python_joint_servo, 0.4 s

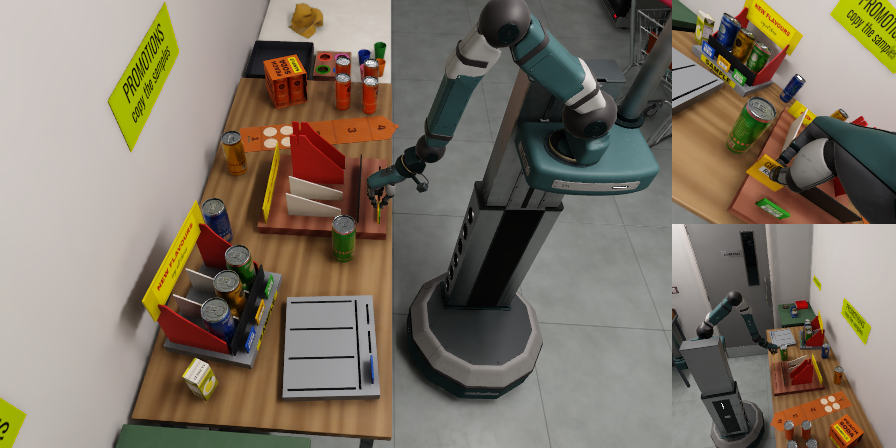R joints 91 42 128 -29 8, 72 -474 1052, 8 -3 -100, -12 -99 2, 0, tips 16 38 124, 17 54 126, 7 44 66. Torso joints 890. Base. Camera 988 -565 2110, -62 -2 -78, -3 100 -1
arm.servo_j([1.587, 0.740, 2.235, -0.507, 0.136])
arm.gripper.move(0.000)
arm.move_thumb(0.016, 0.038, 0.124)
arm.move_index(0.017, 0.054, 0.126)
arm.move_middle(0.007, 0.044, 0.066)
torso.move(0.890)
base.move(0.000, 0.000, 0.000)

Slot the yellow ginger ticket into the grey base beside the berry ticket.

arm.servo_j([1.589, 0.740, 2.235, -0.507, 0.135])
arm.move_thumb(0.016, 0.045, 0.122)
arm.move_index(0.018, 0.048, 0.124)
base.move(0.121, 0.000, -0.007)
